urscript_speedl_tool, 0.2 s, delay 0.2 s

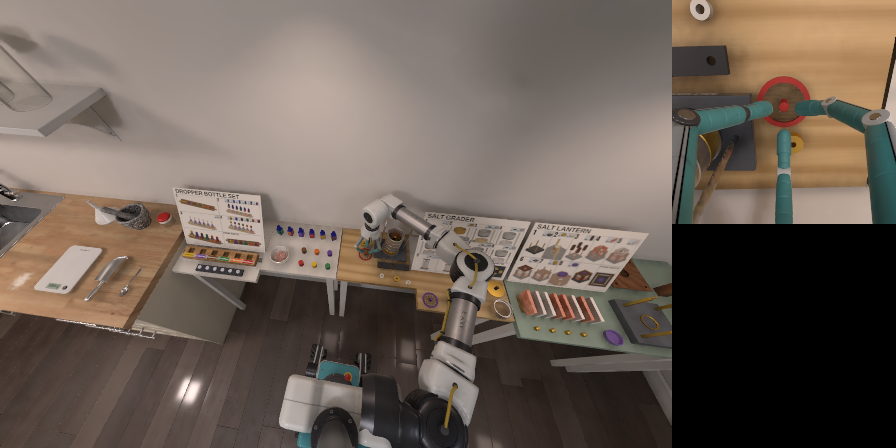R 144 960 512, 0 100 0, -78 0 63, 27, tips 0 -20 200, 17 10 200, -17 10 200. Base. Camera 1874, 0 82 57, 100 0 0

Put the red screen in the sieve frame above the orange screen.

speedl(in_tool([-0.001, 0.000, 0.065, 0.00, 0.00, 0.00]), a=5)
rq_move(228)
set_thumb([0.000, 0.022, 0.000])
set_index([-0.022, -0.008, 0.000])
set_middle([0.029, -0.016, 0.000])
set_base([0.000, 0.000, 0.00])
